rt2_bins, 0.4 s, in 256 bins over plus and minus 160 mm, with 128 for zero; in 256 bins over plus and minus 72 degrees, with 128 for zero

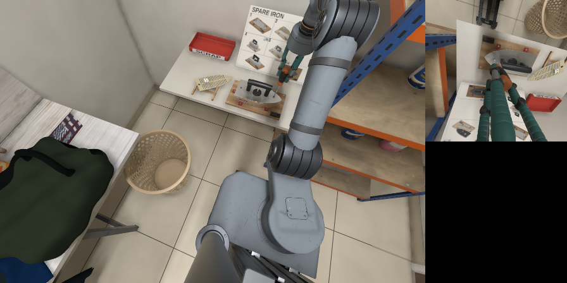R 645 101 223, 0 0 -100, -83 56 0, 38. Base. Camera -6 190 810, 37 15 -92, 36 -93 0

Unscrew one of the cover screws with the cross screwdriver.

0 129 128 128 128 128 219 207 128 128 128
